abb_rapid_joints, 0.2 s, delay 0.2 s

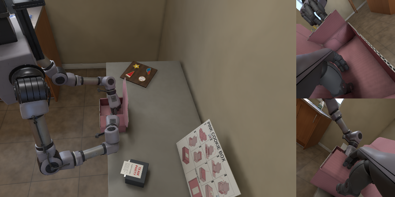R joints -14 24 92 -99 65 93, 350 -178 120, 12 30 -95, 35 88 32, 51, tips 15 14 124, 23 79 125, 5 80 125, -11 40 66, -27 37 60. L joints 16 -9 54 -149 74 70, 436 -18 18, 9 -4 -100, 20 98 -2, 38, tips 14 -20 124, 23 -72 125, 5 -75 125, -11 -40 65, -27 -37 59. Torso joints 579. Base. Camera 121 -887 1252, 37 54 -76, 87 -48 8
T_ROB_R: MoveAbsJ [-13.7,23.6,92.4,-99.1,64.7,93.1], vmax, fine, tool0;
T_ROB_R: g_MoveTo 50.8;
T_ROB_R: Set_thumb [15.3,13.6,124.1];
T_ROB_R: Set_index [23.4,78.6,125.1];
T_ROB_R: Set_middle [5.0,80.2,125.1];
T_ROB_R: Set_ring [-11.3,40.0,66.2];
T_ROB_R: Set_little [-27.0,37.4,59.6];
T_ROB_L: MoveAbsJ [16.4,-8.9,53.7,-148.7,74.4,69.6], vmax, fine, tool0;
T_ROB_L: g_MoveTo 38.1;
T_ROB_L: Set_thumb [14.0,-20.1,123.6];
T_ROB_L: Set_index [22.7,-71.7,125.1];
T_ROB_L: Set_middle [5.0,-74.6,124.9];
T_ROB_L: Set_ring [-11.4,-40.4,64.8];
T_ROB_L: Set_little [-27.0,-37.5,58.7];
Set_torso [578.6];
Set_base [0.0,0.0,0.0];

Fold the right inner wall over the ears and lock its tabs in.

T_ROB_R: MoveAbsJ [-11.9,15.2,94.4,-121.8,65.0,98.8], vmax, fine, tool0;
T_ROB_R: g_MoveTo 51.5;
T_ROB_R: Set_thumb [15.5,13.8,124.1];
T_ROB_R: Set_index [23.2,81.2,124.9];
T_ROB_R: Set_middle [5.0,81.1,125.4];
T_ROB_R: Set_ring [-11.3,40.0,66.9];
T_ROB_R: Set_little [-27.1,37.6,60.0];
T_ROB_L: MoveAbsJ [16.3,-8.6,51.5,-147.7,73.1,68.3], vmax, fine, tool0;
T_ROB_L: g_MoveTo 40.0;
T_ROB_L: Set_thumb [15.0,-19.5,124.3];
T_ROB_L: Set_index [22.8,-74.6,125.8];
T_ROB_L: Set_middle [5.0,-74.7,124.8];
T_ROB_L: Set_ring [-11.4,-40.4,64.0];
T_ROB_L: Set_little [-27.0,-37.5,58.8];
Set_torso [577.7];
Set_base [0.1,0.0,0.0];
